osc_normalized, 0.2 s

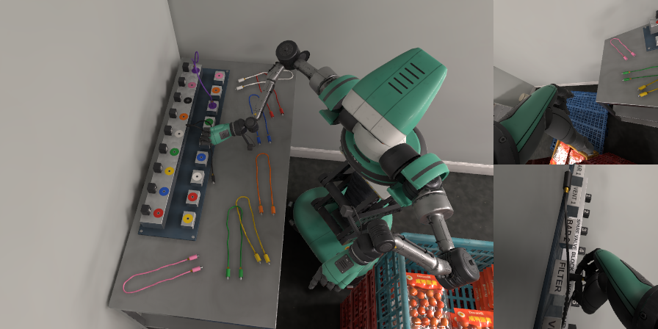R 538 -474 53, 43 -79 -43, 90 37 23, 0, tips 11 37 104, 19 59 107, 7 45 63, -10 44 55, -22 42 50. L 516 312 316, 0 0 -100, -100 0 0, 72, tips 15 12 123, 16 -105 124, 6 -43 74, -10 -40 66, -22 -39 60. Base. Camera 846 467 1412, -25 -45 -86, -86 51 -2

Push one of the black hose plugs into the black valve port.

[0.002, 0.008, 0.065, -0.055, 0.132, -0.002, 1.00, 0.000, 0.000, 0.000, 0.000, 0.000, 0.000, 0.000, 0.000, 0.000, 0.000, 0.000, 0.000, 0.000, 0.000, 0.000, 0.000, 0.000, 0.000, 0.000, 0.000, 0.000, -0.49, 0.000, 0.000, 0.000, 0.000, 0.000, 0.000, 0.000, 0.000, 0.000, 0.000, 0.000, 0.000, 0.000, 0.000, 0.000, 0.000, 0.000, 0.000]
